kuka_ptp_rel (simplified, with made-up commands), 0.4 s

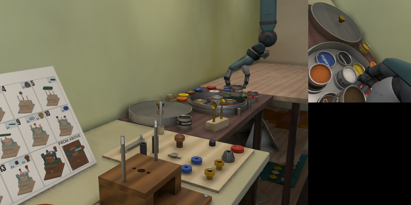R joints -12 52 132 -41 -1, 465 104 962, 0 -1 -100, 98 22 0, 44, tips 15 17 124, 24 76 125, 6 76 125. Torso joints 864. Base. Camera 160 1484 1250, 45 -86 -26, -89 -46 -1

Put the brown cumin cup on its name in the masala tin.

PTP_REL {A1 -0.95, A2 1.42, A3 -0.75, A4 -0.90, A5 0.12}
GRIP(29.2)
